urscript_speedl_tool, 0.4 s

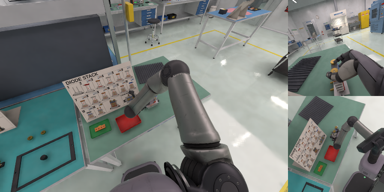R 29 525 426, 0 43 90, 100 -2 1, 20, tips 13 16 104, 13 62 105, 5 37 63, -8 34 56. Base. Head -18 52. Camera 673, 0 79 61, 100 0 0

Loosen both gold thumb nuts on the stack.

speedl(in_tool([-0.050, 0.004, 0.027, 0.00, 0.00, 0.00]), a=5)
rq_move(191)
set_thumb([0.000, 0.000, 0.000])
set_index([0.000, 0.000, 0.000])
set_middle([0.000, 0.000, 0.000])
set_ring([0.000, 0.000, 0.000])
set_base([0.000, 0.000, 0.000])
set_head([0.00, 0.00])
